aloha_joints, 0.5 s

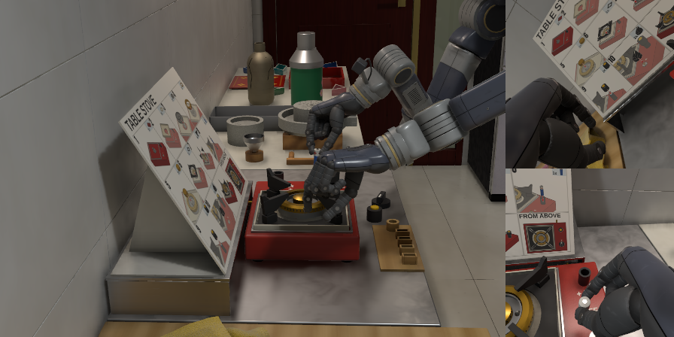R joints -13 30 -38 105 -17 -97 85, 477 55 154, 27 41 -87, 87 -50 3, 2, tips 15 33 124, 16 57 125, 7 44 63, -10 42 56, -22 41 51. L joints 89 102 -122 117 -10 -31 101, 477 401 163, 43 21 -88, -90 4 -43, 9, tips 15 -30 125, 15 -64 126, 7 -44 74, -10 -40 66, -22 -39 59. Torso joints 553. Base. Camera 486 1432 605, 9 -94 -34, -100 -8 -3
[1.559, 1.784, -2.136, 2.047, -0.169, -0.539, 1.758, 0.10, 0.015, -0.030, 0.125, 0.015, -0.064, 0.126, 0.007, -0.044, 0.074, -0.010, -0.040, 0.066, -0.022, -0.039, 0.059, -0.232, 0.526, -0.664, 1.841, -0.291, -1.689, 1.488, 0.02, 0.015, 0.033, 0.124, 0.016, 0.057, 0.125, 0.007, 0.044, 0.063, -0.010, 0.042, 0.056, -0.022, 0.041, 0.051, 0.553, 0.000, 0.000, 0.000]

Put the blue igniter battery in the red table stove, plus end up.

[1.560, 1.782, -2.136, 2.047, -0.170, -0.539, 1.758, 0.10, 0.015, -0.029, 0.125, 0.015, -0.064, 0.126, 0.006, -0.044, 0.074, -0.010, -0.040, 0.066, -0.021, -0.039, 0.059, -0.150, 0.627, -0.571, 1.629, -0.177, -1.502, 1.387, 0.00, 0.016, 0.046, 0.120, 0.018, 0.045, 0.121, 0.007, 0.045, 0.063, -0.010, 0.044, 0.055, -0.021, 0.041, 0.051, 0.553, 0.000, 0.000, 0.000]
